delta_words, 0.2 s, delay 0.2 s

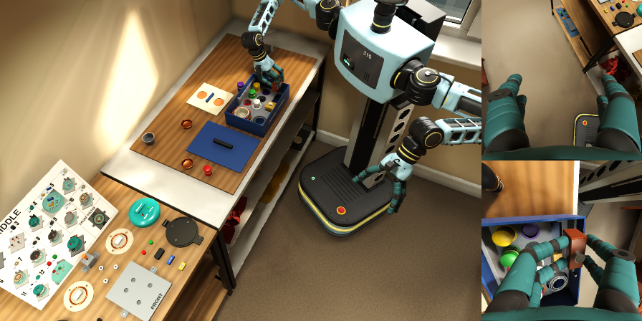R 49 1192 1242, 35 93 -12, 81 -37 -46, 22, tips 19 3 125, 19 41 131, -19 40 131, -19 2 125. L 319 1004 563, -50 79 -36, -59 0 81, 112, tips 19 66 131, 19 -66 131, -19 -66 131, -19 66 131. Base. Camera 1316, -6 82 57, 100 7 0

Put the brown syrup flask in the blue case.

R down 47 away 1 tipaway 0 close 15t500506497i500492500m500493500r500504498 L right 0 tipaway 0
